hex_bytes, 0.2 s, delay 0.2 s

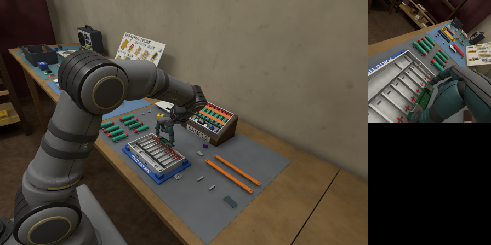R -44 449 622, -3 100 -6, -67 2 74, 41, tips 13 4 105, 13 77 106, 6 38 53. Base. Camera 508, 3 52 86, 100 -6 0

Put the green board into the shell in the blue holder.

91180285580B8397F3AFF800800800800800800800800800800800800
